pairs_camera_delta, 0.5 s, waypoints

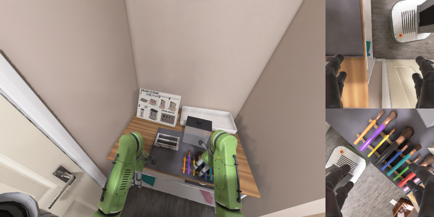R 240 315 609, -1 73 69, 84 -37 40, 107, tips 18 -62 147, 18 61 147, -18 61 147, -18 -61 147. L -110 329 588, 5 76 64, -26 63 -73, 126, tips 18 74 147, 18 -74 147, -18 -74 147, -18 74 147. Base. Camera 1611, 0 -78 -62

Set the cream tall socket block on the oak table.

R: position x=+21 y=-8 z=+16 rotation rx=-1.3 ry=-12.8 rz=-17.4 grip=-31 thumb thumb_x=+0 thumb_y=+13 thumb_z=+0 index index_x=+0 index_y=-21 index_z=+0 middle middle_x=+0 middle_y=-21 middle_z=+0 ring ring_x=+0 ring_y=+21 ring_z=+0 | L: position x=+0 y=+0 z=+0 rotation rx=+0.1 ry=+0.0 rz=+0.0 | base forward=+0 left=+0 turn_left=+0.0
